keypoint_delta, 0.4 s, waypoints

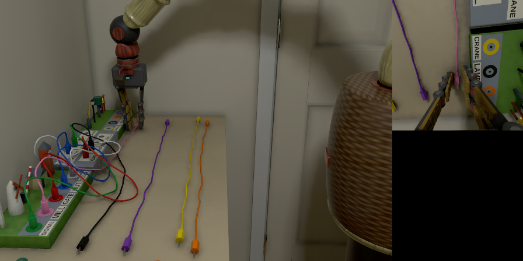R -192 407 1120, 2 100 9, -99 1 11, 21. Base. Camera 433, 0 36 93, 100 1 0

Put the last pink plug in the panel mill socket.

R501505499479499503521499499 B500500500
